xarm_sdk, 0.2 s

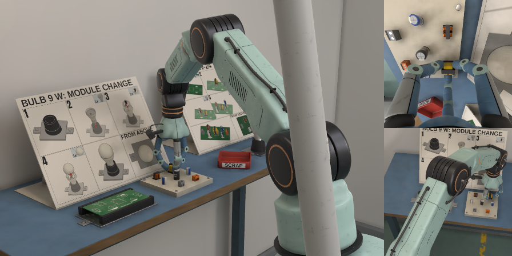R 417 -453 35, 0 0 -100, 62 -78 0, 21, tips 0 -18 147, 16 9 146, -16 9 146. Camera -195 1038 607, 34 -90 -27, -94 -35 0
arm.set_servo_cartesian([417.5, -452.6, 35.3, -180.0, 0.1, 38.6])
arm.set_gripper_position(124)
arm.move_thumb(0.0, -17.8, 146.6)
arm.move_index(16.0, 9.4, 146.1)
arm.move_middle(-16.2, 9.4, 146.3)

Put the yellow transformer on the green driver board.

arm.set_servo_cartesian([417.5, -452.6, 36.9, -180.0, 0.1, 38.6])
arm.set_gripper_position(30)
arm.move_thumb(0.0, -9.2, 142.6)
arm.move_index(5.9, 3.6, 141.3)
arm.move_middle(-6.1, 3.7, 141.5)
